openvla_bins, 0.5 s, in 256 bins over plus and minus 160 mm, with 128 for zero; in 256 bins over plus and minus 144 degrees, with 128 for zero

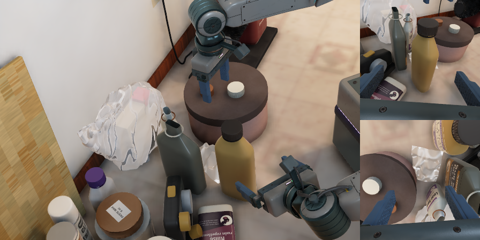R 89 -83 1208, 15 68 72, -55 66 -52, 76. L 181 117 1050, -37 -24 90, 87 -43 24, 110. Camera 1110, -15 -68 -72

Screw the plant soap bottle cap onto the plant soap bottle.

117 108 226 122 101 100 177 128 128 128 128 128 128 255
